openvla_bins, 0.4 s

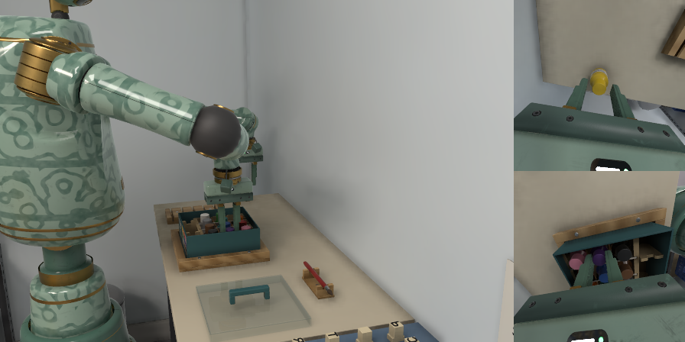R -66 141 1195, 2 97 25, -97 8 -24, 22. L -37 38 1659, 2 97 24, -97 8 -24, 42. Base. Camera 1299, -2 -97 -24

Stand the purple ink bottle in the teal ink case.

128 128 128 128 128 128 74 128 128 129 128 128 128 45 128 128 128
